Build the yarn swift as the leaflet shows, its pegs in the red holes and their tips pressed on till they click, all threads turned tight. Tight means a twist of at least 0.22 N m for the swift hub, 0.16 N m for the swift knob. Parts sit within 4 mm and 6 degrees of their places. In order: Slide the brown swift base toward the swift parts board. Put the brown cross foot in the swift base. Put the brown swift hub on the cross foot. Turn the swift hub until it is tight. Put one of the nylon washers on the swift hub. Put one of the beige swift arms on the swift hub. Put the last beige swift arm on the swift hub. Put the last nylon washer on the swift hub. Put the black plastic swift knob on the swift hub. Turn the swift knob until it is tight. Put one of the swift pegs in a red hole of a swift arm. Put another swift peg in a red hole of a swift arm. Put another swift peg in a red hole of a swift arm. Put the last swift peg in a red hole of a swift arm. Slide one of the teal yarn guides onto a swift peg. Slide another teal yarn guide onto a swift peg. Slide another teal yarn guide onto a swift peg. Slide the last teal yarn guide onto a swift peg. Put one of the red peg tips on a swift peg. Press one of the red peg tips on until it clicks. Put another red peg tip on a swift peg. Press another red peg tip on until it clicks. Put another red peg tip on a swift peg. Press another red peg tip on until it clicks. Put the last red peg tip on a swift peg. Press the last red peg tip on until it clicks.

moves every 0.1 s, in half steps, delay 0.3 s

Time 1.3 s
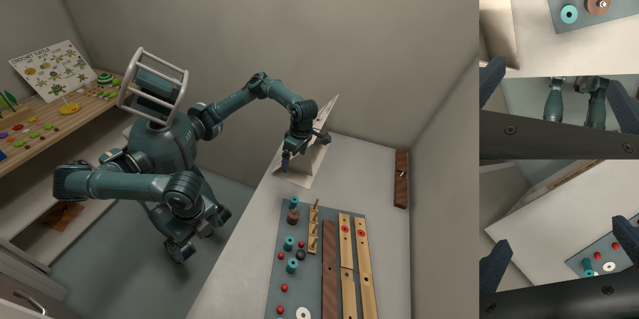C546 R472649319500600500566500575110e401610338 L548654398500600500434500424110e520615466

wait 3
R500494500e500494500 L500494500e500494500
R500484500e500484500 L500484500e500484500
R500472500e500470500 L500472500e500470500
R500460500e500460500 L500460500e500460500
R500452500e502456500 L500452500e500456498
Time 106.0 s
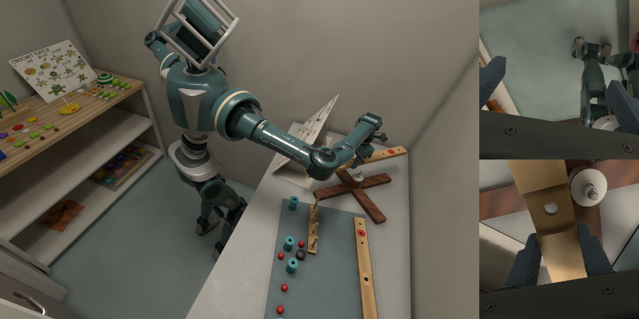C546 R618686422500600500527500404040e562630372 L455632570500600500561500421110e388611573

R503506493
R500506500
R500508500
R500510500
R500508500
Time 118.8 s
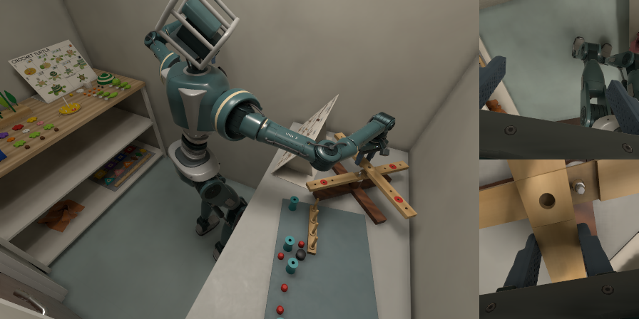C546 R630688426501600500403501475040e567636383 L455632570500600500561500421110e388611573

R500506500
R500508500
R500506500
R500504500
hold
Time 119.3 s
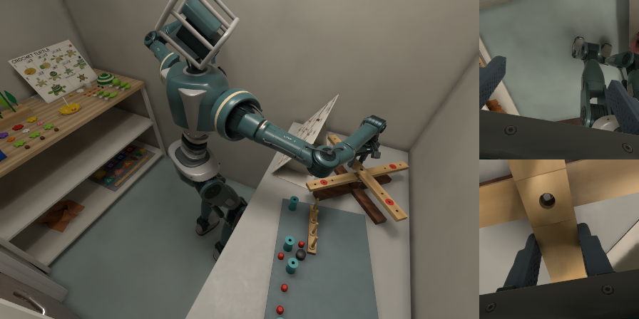C546 R625690425500600500403500475040e565636380 L455632570500600500561500421110e388611573

hold
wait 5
R500500502
R500504502
R500506500
R500508498
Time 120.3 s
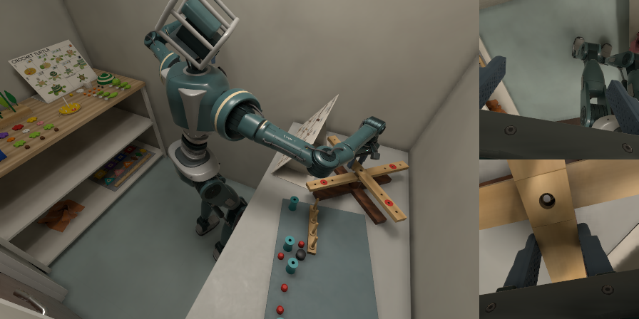C546 R625692425500600500403500475040e565636380 L455632570500600500561500421110e388611573

R500506500
R500506500
R500506500
R498506500
R498506502
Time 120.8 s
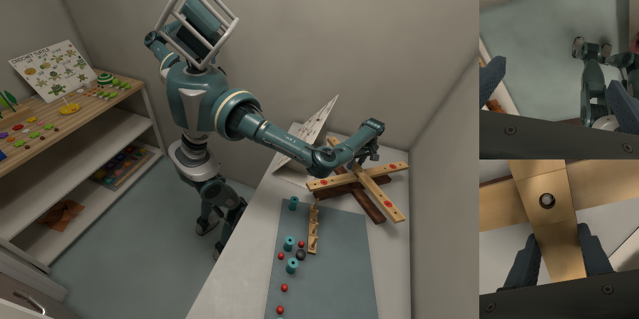C546 R625694425500600500403500475040e565637380 L455632570500600500561500421110e388611573

R500506502
R500508502
R498508502
R498506502
R498506502
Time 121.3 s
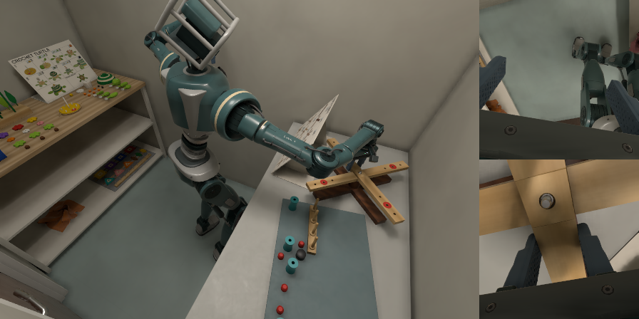C546 R625696425500600500403500475040e565637380 L455632570500600500561500421110e388611573

R500506502
hold
hold
R500498500
hold
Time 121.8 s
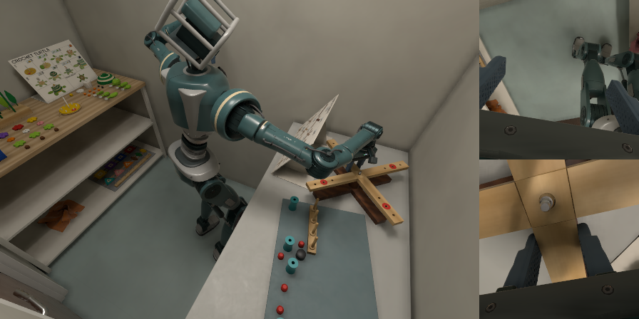C546 R625697425500600500403500475040e565638380 L455632570500600500561500421110e388611573

hold
hold
R500500500500500500514
hold
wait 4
R498472500
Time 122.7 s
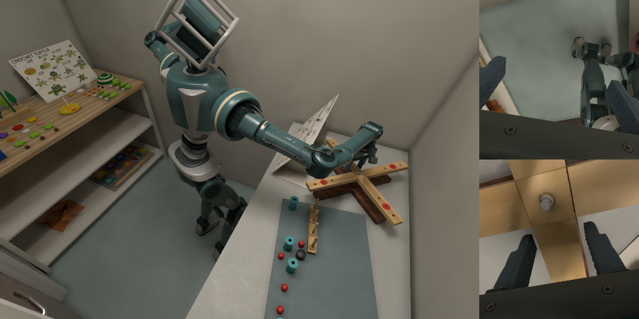C546 R625697425500600500403500475054e565638380 L455632570500600500561500421110e388611573

R498444498
R497430486
R492432467498500500505
R484444432496502501500
R476460399496504501500
R470474379496504499500
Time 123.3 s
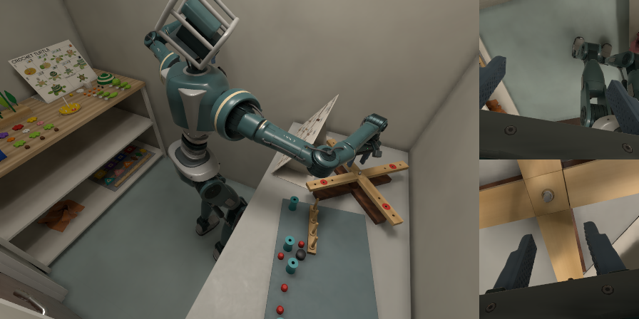C546 R625686423500600500403500475054e565635379 L455632570500600500561500421110e388611573

R467484376496504499500
R465492376496504501500
R463498377496504501500
R459502377496504499500
R457504378496506499500e434442463
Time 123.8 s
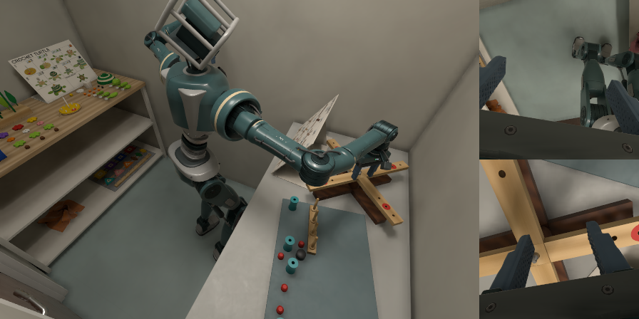C546 R617677394501600495402500478059e553622361 L455632570500600500561500421110e388611573

R454508378494506499500
R452510379494504499500
R446512382494504501500
R442512382496504499500
R439516387496504499500e447478485
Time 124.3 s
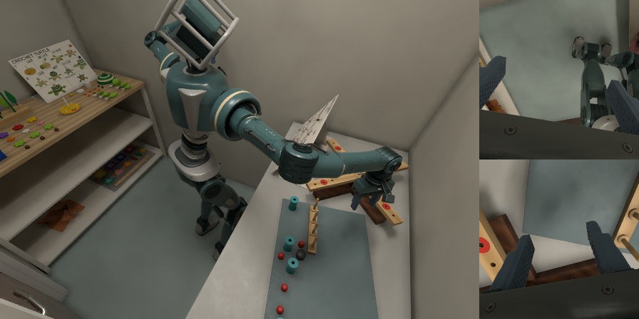C546 R606678361502600491402500482059e535606349 L455632570500600500561500421110e388611573

R435518390496504499500e451488487
R431520391494506499500e453492488
R428518393494506499500
R426520397494504501500
R423522398496504501500
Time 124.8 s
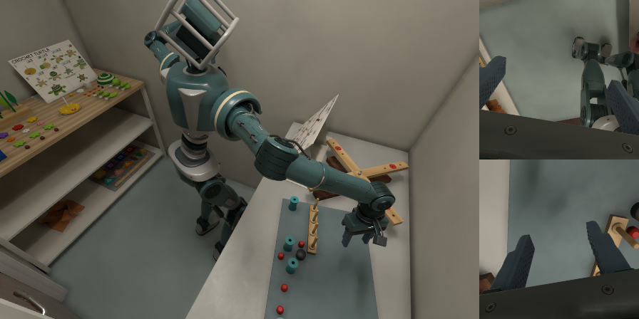C546 R587682326502599485401500486059e518597345 L455632570500600500561500421110e388611573

R421526401496504499500e457514489
R417526401494504499500e457524487
R416528406494504499500
R416532408494504499500
R419536413494504499500
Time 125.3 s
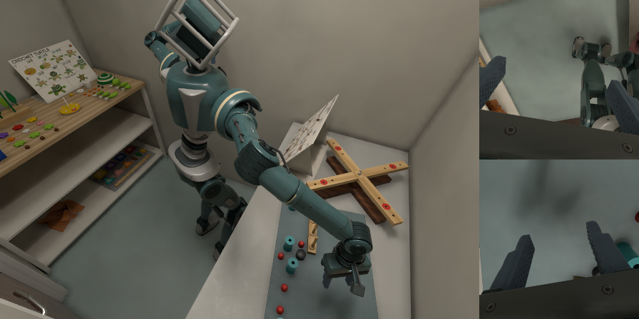C546 R568687301502598481401500490059e509598343 L455632570500600500561500421110e388611573

R426538420496504501500
R445538441496502501500
R465534464e491538496
R483520483498502500500e494522499
Re498506500
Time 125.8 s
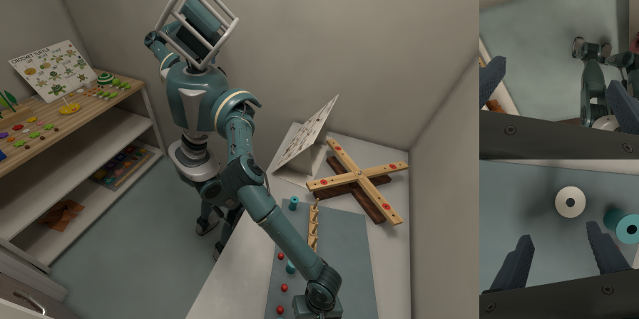C546 R545697277501597477400500493059e501608340 L455632570500600500561500421110e388611573

hold
hold
R503518493
R504538487
R505548485
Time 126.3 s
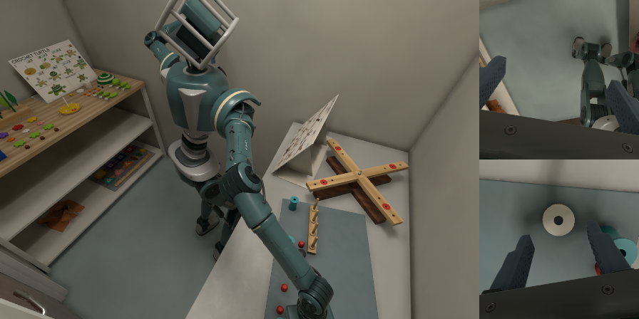C546 R542700274501597476400500494059e500613339 L455632570500600500561500421110e388611573

R504544487
R503536491
R501526496e505532503
R502514498
hold
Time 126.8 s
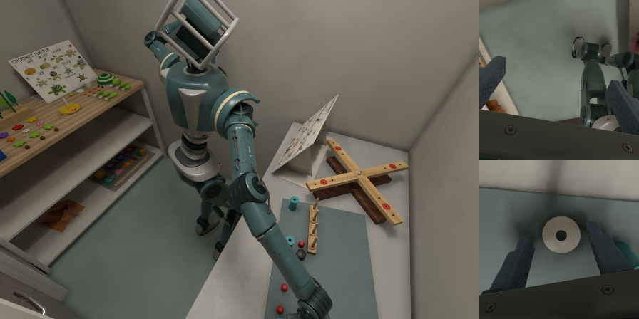C546 R543710271501597476400500494059e504622339 L455632570500600500561500421110e388611573

hold
R500500500500498500476
hold
hold
hold
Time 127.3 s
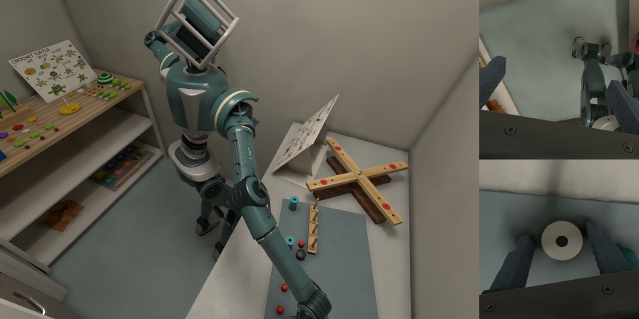C546 R543713270501597476400500494059e505627340 L455632570500600500561500421110e388611573

hold
hold
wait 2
R503484508
R509466519500496500500
R522458545500486500500
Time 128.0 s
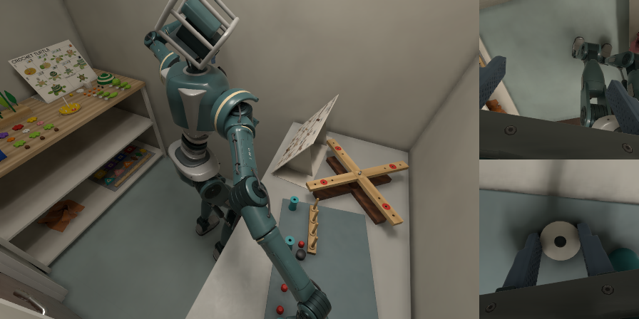C546 R543713270501597476400500493040e505627340 L455632570500600500561500421110e388611573

R537458570500476500500
R549462591500470500500
R553464602500468500500e485440507
R556468606502468500500
R558470605502466500500
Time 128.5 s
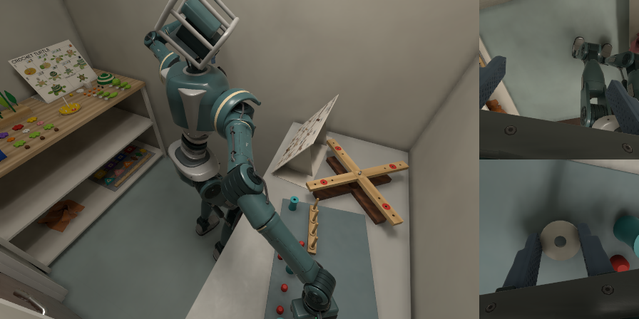C546 R549704282504597476402499481040e501614339 L455632570500600500561500421110e388611573

R558472605502466500500
R558474605502466500500e512472508
R558476605500468498500e513482506
R558476605500468498500
R558476607500466500500
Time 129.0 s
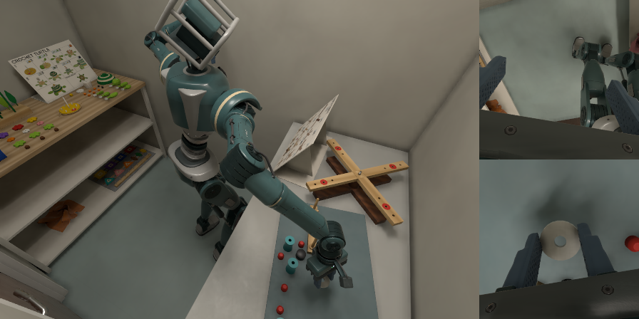C546 R565695311511597479413500451040e501599342 L455632570500600500561500421110e388611573

R558478607502466500500
R558480605502466500500e535508502
R558480605500466500500e536516499
R558480607500466500500
R558482607500466500500
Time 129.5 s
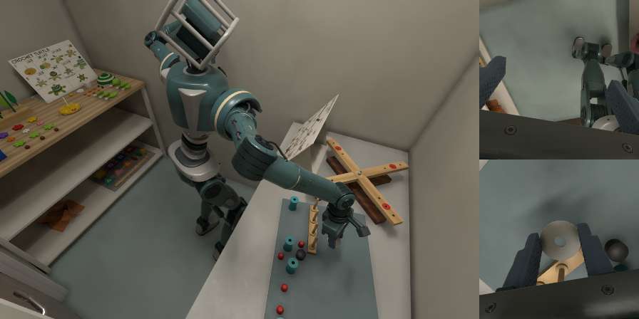C546 R581689340518597484432500427040e507595344 L455632570500600500561500421110e388611573

R558484607500466500500
R558484607500466500500
R558484607500466500500
R558486607502466500500
R558490609502466498500
